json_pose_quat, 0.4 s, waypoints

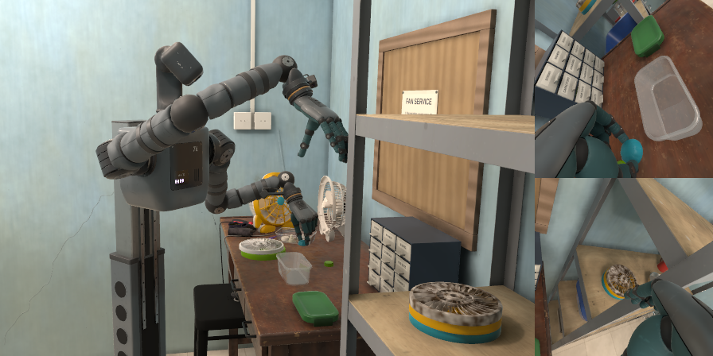R 514 41 1201, 0 0 -100, 100 0 0, 96, tips 15 -12 123, 21 106 124, 4 106 125, -13 107 122, -28 104 102. L 226 447 848, 7 13 -99, -89 46 0, 13, tips 15 -27 124, 15 -66 126, 6 -45 63, -10 -43 56, -22 -42 51. Camera 1054 -960 1328, -56 81 -16, 82 57 1
{"right": {"position": [0.514, 0.041, 1.201], "rotation": [0.000, -0.707, -0.708, 0.002], "gripper": 0.096, "thumb": [0.015, -0.012, 0.123], "index": [0.021, 0.106, 0.124], "middle": [0.004, 0.106, 0.125], "ring": [-0.013, 0.107, 0.122], "little": [-0.028, 0.104, 0.102]}, "left": {"position": [0.226, 0.447, 0.848], "rotation": [0.064, -0.519, 0.851, 0.039], "gripper": 0.013, "thumb": [0.015, -0.027, 0.124], "index": [0.015, -0.066, 0.126], "middle": [0.006, -0.045, 0.063], "ring": [-0.010, -0.043, 0.056], "little": [-0.022, -0.042, 0.051]}}

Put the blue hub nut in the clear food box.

{"left": {"position": [0.232, 0.359, 0.847], "rotation": [0.063, -0.445, 0.893, 0.029], "gripper": 0.000, "thumb": [0.016, -0.041, 0.120], "index": [0.017, -0.052, 0.122], "little": [-0.021, -0.042, 0.051]}}
